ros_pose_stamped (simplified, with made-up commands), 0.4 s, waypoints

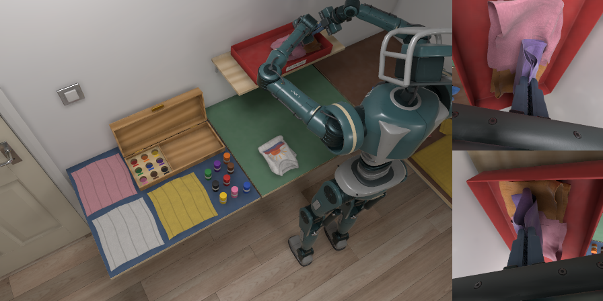R 625 -32 437, 43 41 -80, -84 -13 -52, 3. L 613 51 436, 52 -26 -81, 85 12 51, 4. Base. Camera -501 871 1570, 50 -21 -84, -37 -93 2
right_pose: {position: {x: 0.6253, y: -0.0317, z: 0.4367}, orientation: {x: -0.751, y: 0.582, z: -0.049, w: 0.308}}
right_gripper: {position: 0.0032}
left_pose: {position: {x: 0.6127, y: 0.0511, z: 0.4359}, orientation: {x: 0.655, y: 0.691, z: 0.091, w: 0.291}}
left_gripper: {position: 0.0036}
base: {forward: 0.0000, left: 0.0000, turn_left: 0.000}

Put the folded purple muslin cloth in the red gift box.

right_pose: {position: {x: 0.6127, y: -0.0340, z: 0.4199}, orientation: {x: -0.755, y: 0.591, z: -0.028, w: 0.283}}
right_gripper: {position: 0.0060}
left_pose: {position: {x: 0.5996, y: 0.0495, z: 0.4195}, orientation: {x: 0.657, y: 0.701, z: 0.066, w: 0.270}}
left_gripper: {position: 0.0056}
base: {forward: 0.0001, left: -0.0001, turn_left: 0.000}
